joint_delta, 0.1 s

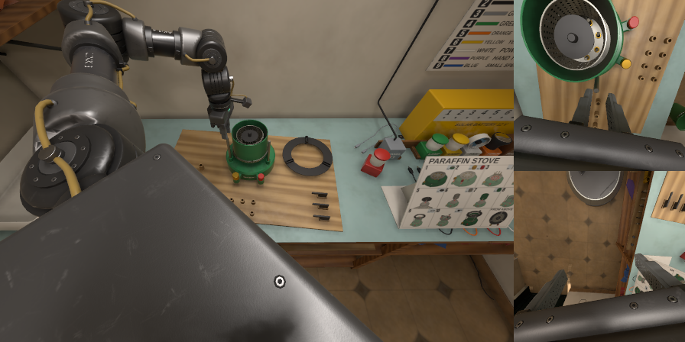R joints 133 43 -113 139 -72 26 -148, 375 -274 444, 0 0 -100, 48 88 0, 110. L joints 101 72 -116 108 -74 -2 -113, 414 502 241, 0 0 -100, -85 -52 0, 24. Torso joints 893. Base. Head 43 56. Camera 102 50 778, 41 39 -83, 69 -73 0

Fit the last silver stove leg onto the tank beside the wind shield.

R500499500500500500501500 L496583499493496488454500 B500500500
